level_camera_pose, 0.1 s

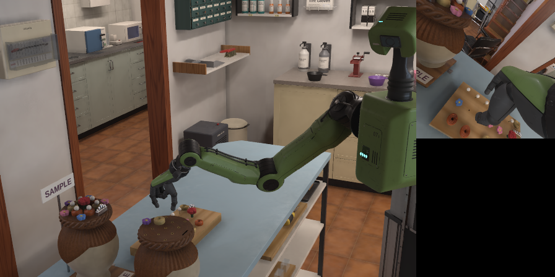R -163 751 1474, 5 100 2, -89 3 45, 29, tips 15 16 124, 15 77 125, 7 44 74, -10 40 66. Base. Camera 1734, -1 33 94, 100 3 0
R459688619505600502411503545029t500500500i500500500m500500500r500500500 B500500500

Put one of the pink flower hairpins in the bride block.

R462699631503600500420502561029
